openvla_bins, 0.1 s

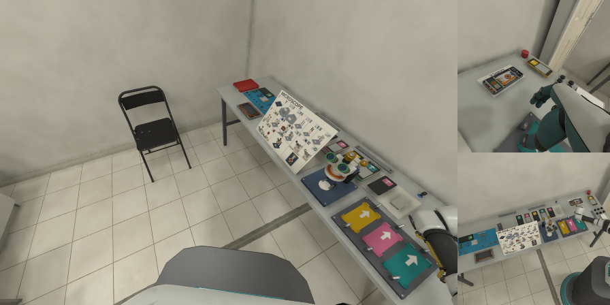R 770 315 583, 24 43 87, 71 54 -46, 59, tips 15 10 125, 23 83 126, 7 84 125, -10 41 66, -22 39 59. Base. Camera 783, 0 -65 -76

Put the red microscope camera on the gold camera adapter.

128 128 128 128 128 128 156 128 128 128 128 128 128 128 128 128 128 128 128 128 128 128 126 113 127
